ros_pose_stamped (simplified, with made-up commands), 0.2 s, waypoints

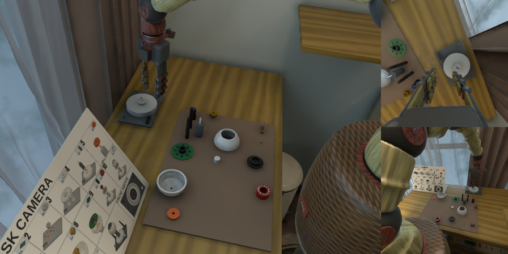R 655 -373 125, 2 -1 -100, 85 -53 2, 45. Camera 541 537 829, -2 -72 -69, -100 -4 6
pose: {position: {x: 0.6554, y: -0.3732, z: 0.1247}, orientation: {x: 0.875, y: 0.483, z: 0.005, w: 0.006}}
gripper: {position: 0.0449}

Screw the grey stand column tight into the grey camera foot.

pose: {position: {x: 0.6058, y: -0.3459, z: 0.1402}, orientation: {x: 0.847, y: 0.532, z: 0.002, w: 0.001}}
